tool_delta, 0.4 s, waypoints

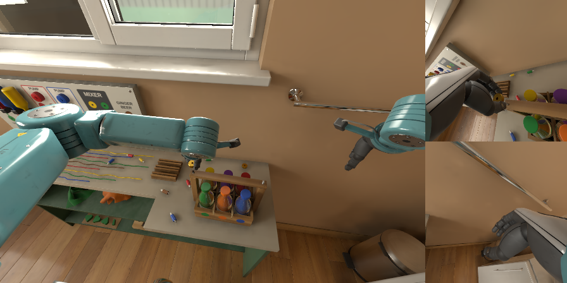R 392 349 289, 0 100 0, 74 0 67, 40, tips 15 20 124, 21 74 126, 4 74 125. L -61 405 328, 0 100 1, 49 1 -87, 18, tips 14 -29 124, 22 -61 126, 4 -64 125. Base. Camera 641, 0 69 72, 100 0 0

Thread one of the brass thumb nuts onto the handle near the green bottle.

R500500501500500501501t500499500i500500500m500500500 L498499510500500499486t502489498i499509497m500504499 B500500500
